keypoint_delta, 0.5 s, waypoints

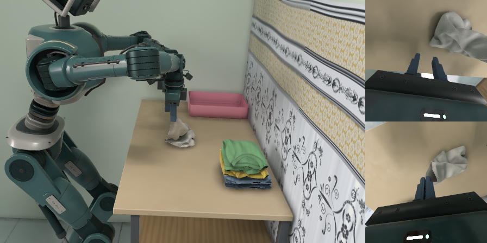R -3 504 1313, 3 99 12, 8 -12 99, 2. L -30 542 1521, 1 99 -13, 1 -13 -99, 32. Base. Camera 646, 2 37 93, 100 -6 0

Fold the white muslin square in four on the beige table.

R500465479498500511496500502 L500500500 B500500500
